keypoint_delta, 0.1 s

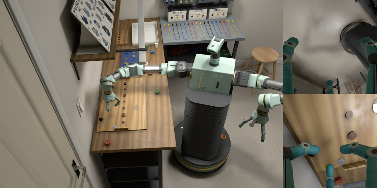R -306 1347 1232, 0 100 0, 70 0 -72, 48, tips 0 -32 134, 28 16 135, -28 16 135. L 595 1238 907, 0 100 0, -95 0 32, 142, tips 0 82 147, 71 -41 147, -71 -41 147. Base. Camera 1451, -5 71 71, 100 6 0

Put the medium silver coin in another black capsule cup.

R509522443508499499493499498t500500500i497498498m503498498 L500500500500500499500500499 B500500500
